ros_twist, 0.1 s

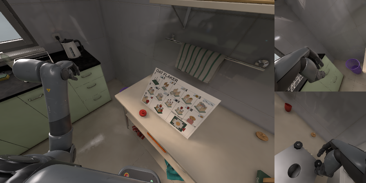R 168 -677 158, 0 -1 -100, 87 -50 1, 20, tips 12 18 124, 25 67 125, 6 44 75, -13 41 67. L 499 420 319, 33 10 -94, -91 -24 -34, 14, tips 16 -31 123, 25 -62 124, 6 -62 124, -13 -40 66. Base. Camera 127 11 649, 68 11 -73, 16 -99 0

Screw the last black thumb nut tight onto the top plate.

right_twist: {linear: {x: -0.090, y: 0.020, z: 0.003}, angular: {x: 0.00, y: 0.00, z: 0.00}}
right_gripper: {position: 0.010}
right_thumb: {thumb_x: 0.011, thumb_y: 0.011, thumb_z: -0.002}
right_index: {index_x: 0.000, index_y: 0.000, index_z: 0.000}
right_middle: {middle_x: 0.000, middle_y: 0.000, middle_z: 0.000}
right_ring: {ring_x: 0.000, ring_y: 0.000, ring_z: 0.000}
left_twist: {linear: {x: 0.000, y: 0.005, z: 0.001}, angular: {x: 0.00, y: 0.00, z: 0.00}}
left_gripper: {position: 0.014}
left_thumb: {thumb_x: 0.000, thumb_y: 0.000, thumb_z: 0.000}
left_index: {index_x: 0.000, index_y: 0.000, index_z: 0.000}
left_middle: {middle_x: 0.000, middle_y: 0.000, middle_z: 0.000}
left_ring: {ring_x: 0.000, ring_y: 0.000, ring_z: 0.000}
cmd_vel: {linear: {x: 0.001, y: 0.000}, angular: {z: 0.02}}
